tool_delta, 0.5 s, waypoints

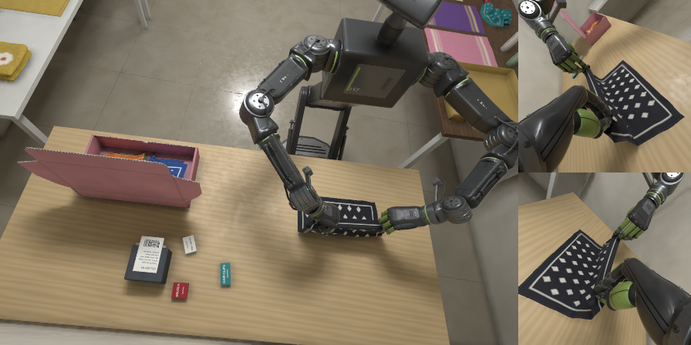R 304 930 267, 0 100 -8, 100 -1 -8, 0, tips 13 39 125, 24 50 126, 4 52 126, -12 47 122, -28 49 109. L 544 931 266, -1 100 -6, 100 1 -10, 0, tips 16 -45 122, 21 -56 125, 5 -53 124, -12 -51 122, -27 -53 109. Base. Camera 1082, 9 90 42, 100 -10 0

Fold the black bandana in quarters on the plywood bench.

R479499519500500500500t504522491i497488495m501492496r500500500l500500500 L480500518499499499501t501488495i499509497m500503499r500500500l500500500 B500500500
